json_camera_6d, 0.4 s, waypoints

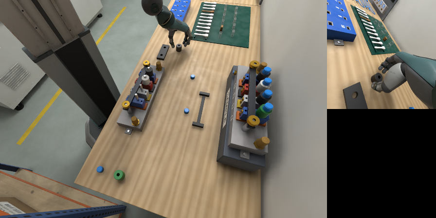R 75 -313 747, 5 50 86, 96 -27 10, 42, tips 16 18 124, 22 75 125, 4 75 125. Base. Camera 524, -5 -50 -86
{"arm": {"position": [0.075, -0.313, 0.747], "rotation": [-0.281, -0.822, 0.496, 0.958, -0.266, 0.102], "gripper": 0.042, "thumb": [0.016, 0.018, 0.124], "index": [0.022, 0.075, 0.125], "middle": [0.004, 0.075, 0.125]}, "base": [0.000, 0.000, 0.000]}

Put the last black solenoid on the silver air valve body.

{"arm": {"position": [0.074, -0.309, 0.754], "rotation": [-0.275, -0.821, 0.500, 0.960, -0.261, 0.099], "gripper": 0.042, "thumb": [0.016, 0.018, 0.124], "index": [0.021, 0.076, 0.125], "middle": [0.004, 0.075, 0.125]}, "base": [0.000, 0.000, 0.000]}
